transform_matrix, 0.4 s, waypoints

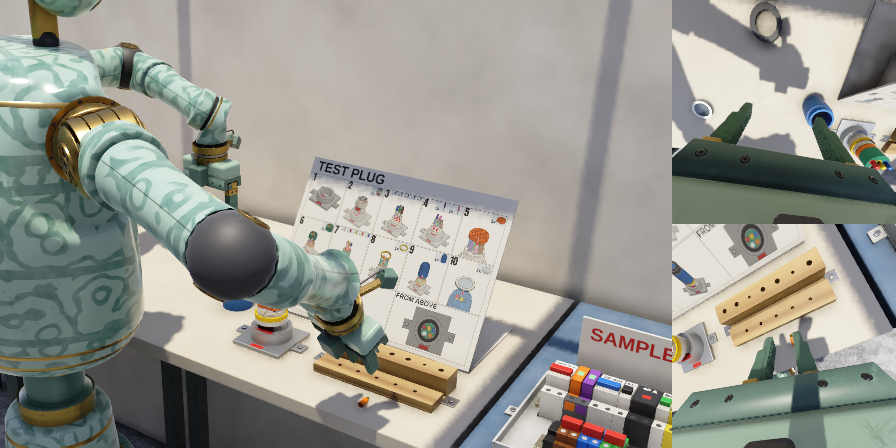R 380 -356 83, 48 24 -84, 23 -96 -14, 25. L 362 142 151, 1 1 -100, 34 -94 0, 85. Base. Camera -263 -1272 748, 50 78 -37, 84 -53 2
right matrix: 0.845 0.234 0.480 0.380 0.132 -0.963 0.237 -0.356 0.518 -0.137 -0.845 0.083; gripper: 0.025
left matrix: 0.941 0.337 0.010 0.362 0.337 -0.941 0.005 0.142 0.011 -0.002 -1.000 0.151; gripper: 0.085
base: 0.000 0.000 0.000

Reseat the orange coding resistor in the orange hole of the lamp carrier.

right matrix: 0.714 0.418 0.562 0.379 0.316 -0.908 0.274 -0.359 0.625 -0.018 -0.781 0.065
left matrix: 0.938 0.347 0.010 0.363 0.347 -0.938 0.006 0.142 0.012 -0.002 -1.000 0.151
base: 0.000 0.001 -0.001
